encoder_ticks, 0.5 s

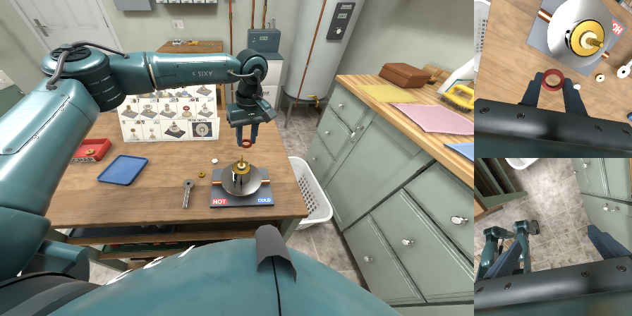R joints 27 104 -7 114 -70 104 -158, 311 -439 255, 0 0 -100, 0 -100 0, 110. L joints 100 18 -97 82 -80 87 -89, 500 50 146, 0 0 -100, -47 88 0, 34. Torso joints 340. Base. Head 10 46. Camera 109 13 469, 69 12 -72, 17 -99 0
2359,3226,1966,3344,1251,3226,253,110,3188,2257,939,2982,1140,3043,1031,34,340,0,0,2048,2158,2568

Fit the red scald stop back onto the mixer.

2354,3225,1971,3343,1251,3226,253,110,3245,2323,956,3197,1187,3052,1220,0,340,0,0,2048,2158,2568
